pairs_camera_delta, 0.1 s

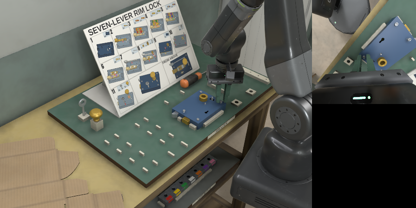R 217 -19 1358, -1 80 60, -100 3 -6, 14. Base. Camera 1694, 2 -79 -61

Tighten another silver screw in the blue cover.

position x=+0 y=+4 z=+2 rotation rx=+0.3 ry=-17.4 rz=-12.7 | base forward=+0 left=+0 turn_left=+0.0
